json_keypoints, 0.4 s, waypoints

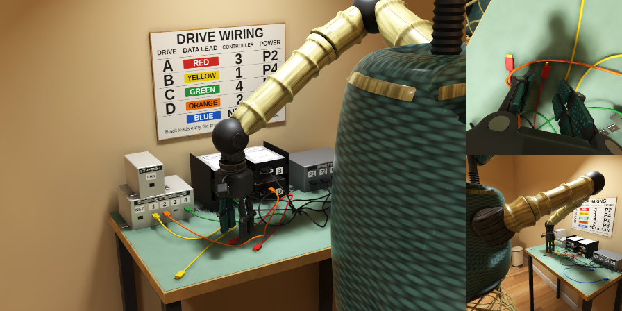R 593 39 36, 1 -5 -100, 93 37 -1, 45. Base. Camera -493 692 619, 82 -49 -30, -52 -85 -3
{"arm": {"points": [591.5, 45.3, 156.3, 563.0, 27.2, 36.7, 623.2, 50.8, 36.2]}, "base": [0.0, 0.0, 0.000]}

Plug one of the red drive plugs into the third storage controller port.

{"arm": {"points": [590.5, 44.4, 154.9, 573.8, 31.0, 35.2, 610.7, 45.8, 35.0]}, "base": [0.1, 0.0, 0.000]}
